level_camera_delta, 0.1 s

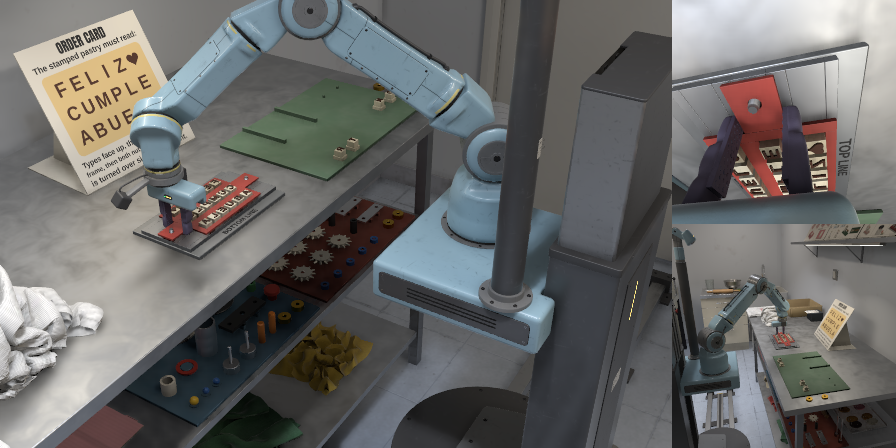R -313 856 1333, 0 100 0, -85 0 53, 35. Base. Camera 1739, -1 55 84, 100 1 0

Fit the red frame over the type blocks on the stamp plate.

R500502501500500500491 B500500500
